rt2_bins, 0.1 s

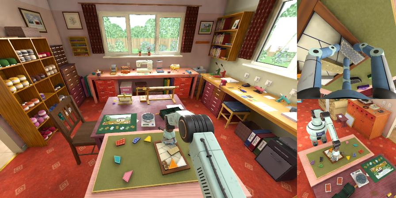R 642 -24 41, 5 -5 -100, 35 -93 7, 39, tips 0 -27 146, 24 14 146, -24 14 146. Base. Head -6 30. Camera 59 201 794, 86 -9 -50, -10 -99 0

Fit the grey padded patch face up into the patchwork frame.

0 128 128 128 128 128 128 211 128 128 128 128 128 128 128 128 128 128 128 128 128 128
